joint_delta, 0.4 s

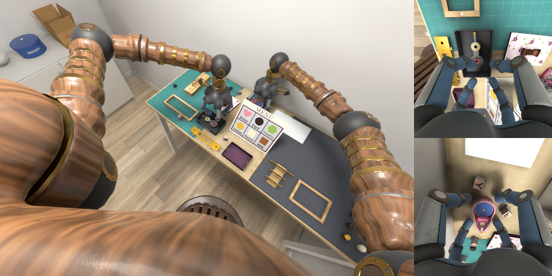R joints 18 66 -83 61 68 -83 -81, 816 -73 27, -1 4 -100, -54 84 3, 80, tips 0 -48 178, 49 0 178, 1 51 179, -50 -2 178. L joints 41 85 -107 111 79 -76 -85, 610 140 103, 0 0 -100, 92 39 0, 49, tips 0 34 179, 34 0 179, 0 -35 179, -34 0 179. Torso joints 417. Camera 100 22 791, 44 15 -88, 32 -95 0

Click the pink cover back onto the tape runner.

R506508507518503484508504t500497501i502500500m500500500r498501500 L500500500500500500500499t500499500i500500500m501500500r500500500
